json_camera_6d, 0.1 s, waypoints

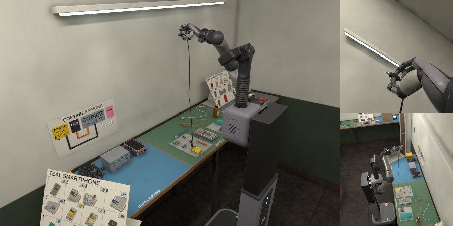R 56 -415 1195, -80 26 54, -30 -95 0, 2, tips 15 28 90, 16 46 91, 5 39 52, -8 36 46. Base. Camera 917, -5 -90 -44
{"arm": {"position": [0.056, -0.415, 1.195], "rotation": [-0.513, 0.162, -0.843, -0.304, -0.953, 0.002], "gripper": 0.002, "thumb": [0.015, 0.028, 0.090], "index": [0.016, 0.046, 0.091], "middle": [0.005, 0.039, 0.052], "ring": [-0.008, 0.036, 0.046]}, "base": [0.000, 0.000, 0.000]}

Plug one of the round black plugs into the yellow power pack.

{"arm": {"position": [0.056, -0.414, 1.194], "rotation": [-0.507, 0.160, -0.847, -0.306, -0.952, 0.004], "gripper": 0.000, "thumb": [0.017, 0.039, 0.085], "index": [0.018, 0.036, 0.085], "middle": [0.005, 0.039, 0.052], "ring": [-0.008, 0.037, 0.046]}, "base": [0.000, 0.000, 0.000]}
